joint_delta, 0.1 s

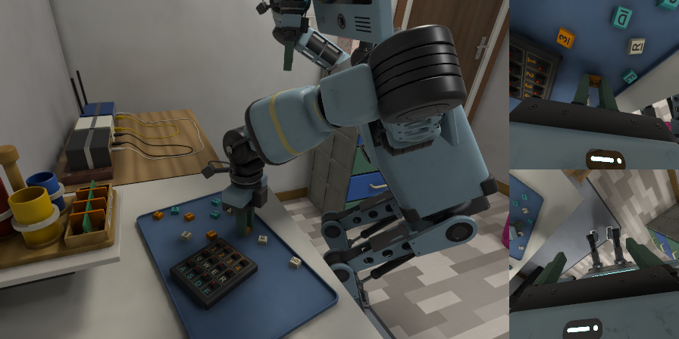R joints 154 2 -65 87 120 -114 98, 364 36 325, 0 0 -100, 0 -100 0, 110. L joints 11 125 6 121 109 -57 14, 425 399 20, 0 1 -100, -37 -93 -1, 19. Torso joints 269. Base. Camera 341 932 467, 11 -87 -48, -99 -14 2

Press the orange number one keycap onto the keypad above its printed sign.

L526499502499518477490494 B500500500
